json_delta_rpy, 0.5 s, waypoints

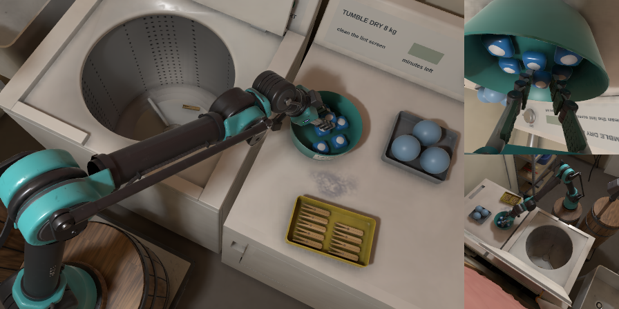R 634 663 507, 53 41 -75, -61 79 0, 30. Camera 582 125 1410, -13 34 -93, 90 43 3

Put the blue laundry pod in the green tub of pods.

{"arm": {"position": {"x": 0.0, "y": 0.4, "z": -0.7}, "rotation": {"roll": 0.0, "pitch": 0.1, "yaw": -0.1}, "grip": 0.38}}
